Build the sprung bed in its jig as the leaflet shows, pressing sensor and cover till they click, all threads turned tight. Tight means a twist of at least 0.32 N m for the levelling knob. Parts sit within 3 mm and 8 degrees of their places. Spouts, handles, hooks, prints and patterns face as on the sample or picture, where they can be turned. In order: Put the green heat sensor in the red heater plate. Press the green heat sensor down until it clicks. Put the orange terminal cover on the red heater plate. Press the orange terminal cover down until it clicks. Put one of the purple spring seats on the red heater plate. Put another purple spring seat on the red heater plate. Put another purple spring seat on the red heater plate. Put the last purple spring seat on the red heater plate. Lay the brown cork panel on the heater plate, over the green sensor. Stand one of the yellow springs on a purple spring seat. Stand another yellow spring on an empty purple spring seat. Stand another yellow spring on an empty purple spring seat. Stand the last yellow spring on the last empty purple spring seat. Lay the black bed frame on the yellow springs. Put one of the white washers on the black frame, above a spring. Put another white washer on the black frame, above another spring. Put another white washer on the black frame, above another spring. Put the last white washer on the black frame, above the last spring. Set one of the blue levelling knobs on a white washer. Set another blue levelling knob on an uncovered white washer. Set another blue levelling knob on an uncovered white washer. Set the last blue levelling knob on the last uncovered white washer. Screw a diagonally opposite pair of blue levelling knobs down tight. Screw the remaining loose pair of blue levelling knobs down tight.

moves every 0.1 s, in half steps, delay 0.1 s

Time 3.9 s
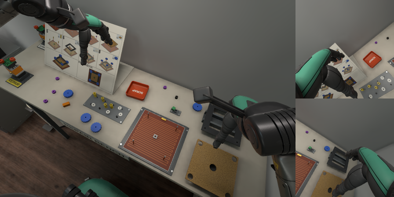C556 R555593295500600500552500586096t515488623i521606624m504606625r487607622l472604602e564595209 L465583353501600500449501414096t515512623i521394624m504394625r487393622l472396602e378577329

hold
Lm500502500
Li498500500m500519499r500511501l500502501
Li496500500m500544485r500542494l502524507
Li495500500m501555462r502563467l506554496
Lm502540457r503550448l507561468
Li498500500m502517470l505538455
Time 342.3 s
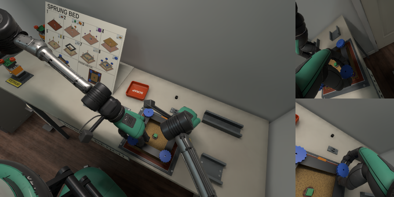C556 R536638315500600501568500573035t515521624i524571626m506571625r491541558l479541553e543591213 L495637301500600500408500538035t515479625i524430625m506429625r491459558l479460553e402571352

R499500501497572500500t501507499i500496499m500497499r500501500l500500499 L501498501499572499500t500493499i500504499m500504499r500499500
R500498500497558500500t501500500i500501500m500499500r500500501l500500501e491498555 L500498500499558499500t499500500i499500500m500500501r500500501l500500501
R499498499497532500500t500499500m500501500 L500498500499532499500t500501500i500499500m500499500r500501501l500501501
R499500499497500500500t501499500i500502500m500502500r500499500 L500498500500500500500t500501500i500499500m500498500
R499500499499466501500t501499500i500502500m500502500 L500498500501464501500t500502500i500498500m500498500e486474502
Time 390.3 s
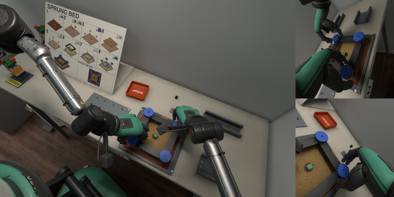C556 R536638315500600500498499600050t515514624i524578625m507579625r490541560l478540555e543581207 L496638301500600500406500465049t515486624i524422625m506422625r490460562l479461556e411567348

R500500500500488500500t500501500r500499504l501499503 L499498499500482500500r500500502l500500502
R499500499500474500500r500500502 L500500500500462500500r500500502
R499500499500460500500l501500502 L500500500500440500500r500500502l501500502e552494474
R501498499500450500500 L501500499500426500500r500500502
R501498499500448500500l500500501 L501500499501422501500
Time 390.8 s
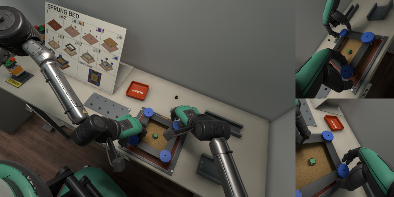C556 R536638315500600500476500597049t515515624i524578625m507579625r490540566l479538559e543583208 L495638301501600500423500436049t515486624i523422625m506422625r490460565l479461559e417566345

R500500500500448500500 L500500500501420501500l500500501e565504459
R499500501500448500500 L500498500503420500500
R500498500501454499500 L499498499501432499500
R500500500500464500500 L499500499500450500500
R500500500500478500500 L500500500500470500500
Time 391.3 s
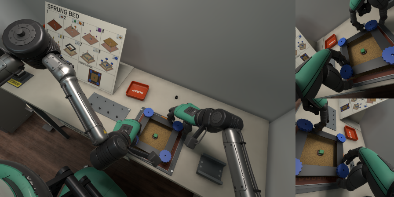C556 R536638315500600501436499577049t515515624i524578625m507579625r490540566l478539559e543586215 L495638300501600500480500402049t515486624i523422625m506422625r490460566l479461560e433568336

L500500500501486501500
hold
hold
Lt500499500
Lt500495500i500505500m500505500
hold
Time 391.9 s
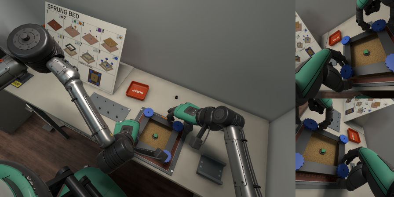C556 R536638315500600501431499573049t515515624i524578625m507579625r490540566l478539559e543587217 L496638301500600501490501401049t515485624i523422625m506422625r490460566l479461560e436570334

L500498500t500495500i500505500m500505500
L500498500499504499500t500495500i500504500m500505500
L500498500499524499500i500504500m500505500
L500500500500544500500t500501500i500505500m501500500e472484520
L500500500500552500500t500489498i500505499m500505498r500500499l500500499
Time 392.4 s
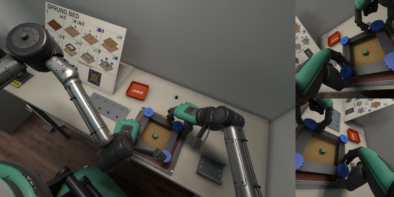C556 R536638315500600501431499573049t515515624i524578625m507579625r490540566l478539559e543587217 L496638301501600500483500401037t515480625i523428625m506428626r490460566l479461560e434569335

L499500499500554500500t501476494i499509498m500510497r500500497l501500497
L499500499500556500500t502471492i499511497m499512496
L500498500500556500500t501478494i499509498m500510497r500500497l501499497
L499498501500554500500r500500497l501499497e454490527
L499498501500554500500
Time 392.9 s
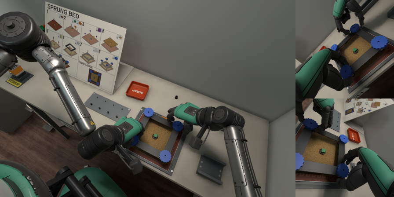C556 R536638315500600501431499573049t515515624i524578625m507579625r490540566l478539559e543587217 L496638300501600500438501422034t516478624i524429625m506429625r490460563l479461557e424567342

L500498500500556500500t500477494i499510498m499511497r500500497l500500498
L501498501499556501500t500475493i498512497m499512496l500500498
L501498501499554501500t500476493i499511497m500511496r500499497l500500498e452500522
L501498501499554499500t500477494l500499498
L501498501499556499500t500474492i499511497m500511496
